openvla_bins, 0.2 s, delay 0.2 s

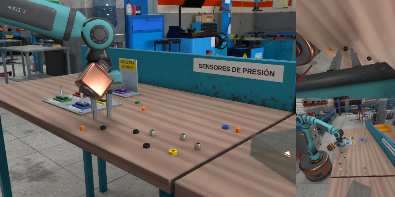R -129 46 855, 2 97 25, 96 -9 27, 28. Camera 296, -2 -97 -25

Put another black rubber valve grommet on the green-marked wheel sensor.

129 136 130 128 128 128 65
